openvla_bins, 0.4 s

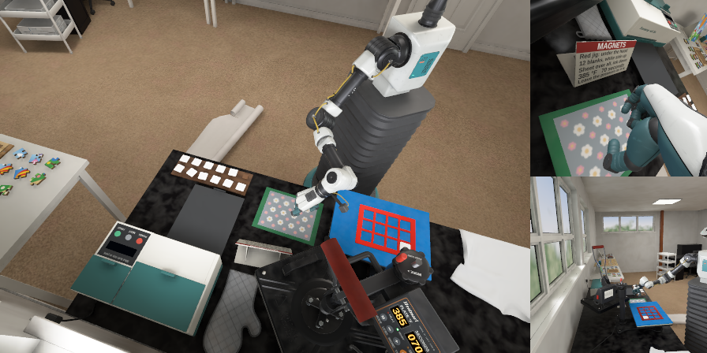R 159 147 1121, -3 50 86, -94 27 -19, 28, tips 17 17 107, 16 77 108, 6 44 74, -10 40 66, -21 39 59. Base. Camera 1124, 4 -56 -83

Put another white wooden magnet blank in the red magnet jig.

63 108 157 129 146 162 74 128 128 128 128 128 128 128 128 128 128 128 128 128 128 128 128 128 128
